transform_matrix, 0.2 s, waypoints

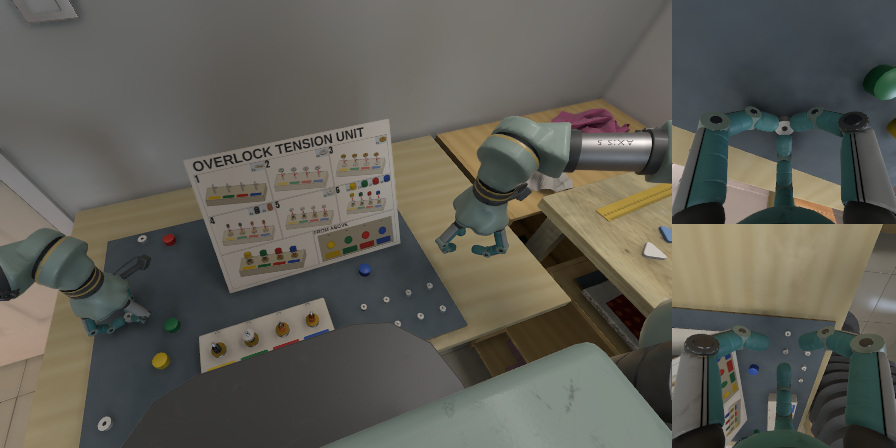R 358 -379 136, 0 0 -100, -91 42 0, 36, tips 0 -26 132, 23 13 133, -23 13 133. L 481 309 10, 0 0 -100, -49 -87 0, 15, tips 0 16 132, 13 -7 132, -14 -7 132. Base. Head -18 51. Camera 97 -24 659, 59 -20 -78, -32 -95 0
right matrix: -0.416 -0.909 0.000 0.358 -0.909 0.416 -0.001 -0.379 0.001 0.000 -1.000 0.136; gripper: 0.036; thumb: 0.000 -0.026 0.132; index: 0.023 0.013 0.133; middle: -0.023 0.013 0.133
left matrix: 0.870 -0.493 0.000 0.481 -0.493 -0.870 0.000 0.309 0.000 0.000 -1.000 0.010; gripper: 0.015; thumb: 0.000 0.016 0.132; index: 0.013 -0.007 0.132; middle: -0.014 -0.007 0.132
base: 0.000 0.000 0.000
head: -0.321 0.898

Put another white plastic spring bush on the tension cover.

right matrix: -0.415 -0.910 0.004 0.357 -0.910 0.415 -0.001 -0.379 -0.001 -0.004 -1.000 0.137; index: 0.023 0.012 0.132
left matrix: 0.874 -0.485 0.002 0.481 -0.485 -0.874 -0.004 0.309 0.003 0.003 -1.000 0.012; gripper: 0.000; thumb: 0.000 0.012 0.130; index: 0.007 -0.004 0.128; middle: -0.007 -0.004 0.128
